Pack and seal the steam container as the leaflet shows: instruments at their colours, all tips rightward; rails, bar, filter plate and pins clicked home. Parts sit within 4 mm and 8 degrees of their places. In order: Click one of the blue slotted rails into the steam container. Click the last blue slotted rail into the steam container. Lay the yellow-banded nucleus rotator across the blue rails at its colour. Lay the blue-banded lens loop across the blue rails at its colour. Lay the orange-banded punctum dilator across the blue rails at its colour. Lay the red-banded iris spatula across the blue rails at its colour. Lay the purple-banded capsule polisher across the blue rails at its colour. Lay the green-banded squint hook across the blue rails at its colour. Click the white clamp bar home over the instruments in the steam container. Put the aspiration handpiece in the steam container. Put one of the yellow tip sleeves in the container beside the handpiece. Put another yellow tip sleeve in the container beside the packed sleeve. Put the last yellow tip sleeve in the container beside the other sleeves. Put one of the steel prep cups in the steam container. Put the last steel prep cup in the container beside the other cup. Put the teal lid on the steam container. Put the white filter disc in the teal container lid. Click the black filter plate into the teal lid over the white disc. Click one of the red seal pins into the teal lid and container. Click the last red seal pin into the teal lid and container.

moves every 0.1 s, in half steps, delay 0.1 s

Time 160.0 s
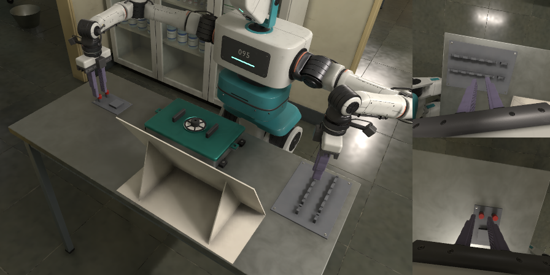C541 R406707543500600500555500584032e436644611 L593691431500600500473500404023e659647460

R502516499
R500508500
hold
hold
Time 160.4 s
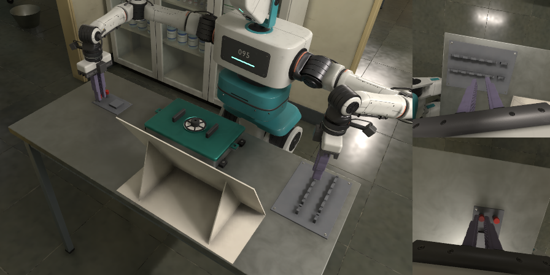C541 R406711543500600500555500584015e436645612 L593691431500600500473500404023e659647460

hold
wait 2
R500484500
R502462499
R507432496
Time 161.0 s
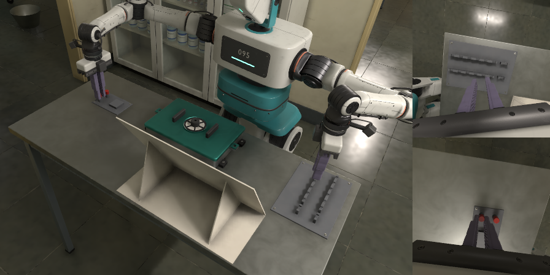C541 R406708543500600500555500584014e436645612 L593691431500600500473500404023e659647460

R516412491
R538416480
R562432469e502466479
R580456460
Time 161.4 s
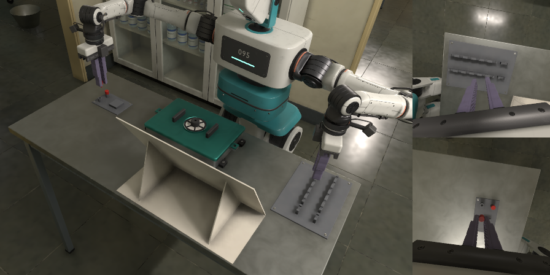C541 R412691539500600500555500584014e437640610 L593691431500600500473500404023e659647460

R589476455
R592492452
R594500451
R596502451
